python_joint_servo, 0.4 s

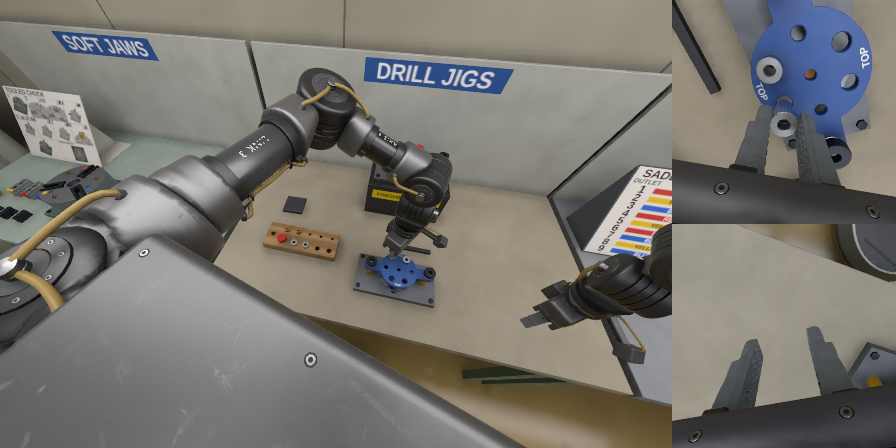R joints 98 45 -115 119 -70 -4 115, 441 -310 170, 0 0 -100, -73 68 -1, 40. L joints 92 1 -115 92 -65 0 -107, 484 28 125, 1 0 -100, -95 30 -1, 22. Torso joints 823. Base. Head 28 54. Camera 115 34 710, 52 28 -81, 47 -88 0
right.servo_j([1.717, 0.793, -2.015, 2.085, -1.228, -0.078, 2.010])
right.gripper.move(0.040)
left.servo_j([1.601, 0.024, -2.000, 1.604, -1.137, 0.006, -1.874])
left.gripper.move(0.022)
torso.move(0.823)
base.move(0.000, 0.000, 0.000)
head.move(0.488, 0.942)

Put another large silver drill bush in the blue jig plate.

left.servo_j([1.591, 0.024, -2.003, 1.593, -1.131, 0.008, -1.884])
left.gripper.move(0.000)
